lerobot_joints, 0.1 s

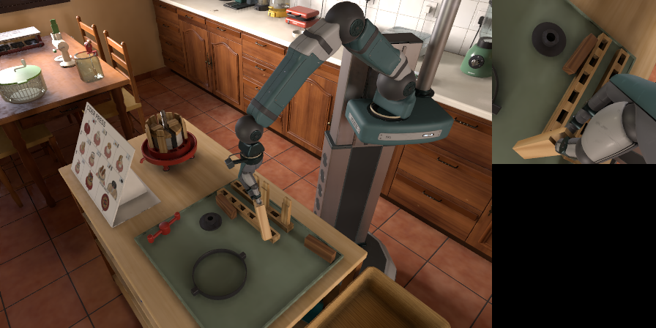R joints 66 43 93 48 88, 304 -470 990, 52 32 -79, -74 -31 -60, 0, tips 16 36 124, 16 56 125, 7 44 67. Torso joints 748. Base. Camera 1023 -540 1715, -78 4 -63, 7 100 -2
{"j1.pos": 66.3, "j2.pos": 43.0, "j3.pos": 92.9, "j4.pos": 48.4, "j5.pos": 87.8, "grip.pos": 0, "thumb_x.pos": 15.6, "thumb_y.pos": 35.9, "thumb_z.pos": 124.5, "index_x.pos": 16.3, "index_y.pos": 56.3, "index_z.pos": 125.2, "middle_x.pos": 6.6, "middle_y.pos": 43.7, "middle_z.pos": 67.3, "t1.pos": 748.3, "forward.pos": 0.0, "left.pos": 0.0, "turn_left.pos": 0.0}

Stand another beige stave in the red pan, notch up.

{"j1.pos": 67.4, "j2.pos": 41.0, "j3.pos": 97.5, "j4.pos": 35.0, "j5.pos": 63.8, "grip.pos": 0, "thumb_x.pos": 15.8, "thumb_y.pos": 39.9, "thumb_z.pos": 122.8, "index_x.pos": 16.9, "index_y.pos": 52.5, "index_z.pos": 123.8, "middle_x.pos": 6.6, "middle_y.pos": 43.7, "middle_z.pos": 67.1, "t1.pos": 748.3, "forward.pos": 0.0, "left.pos": 0.0, "turn_left.pos": 0.0}
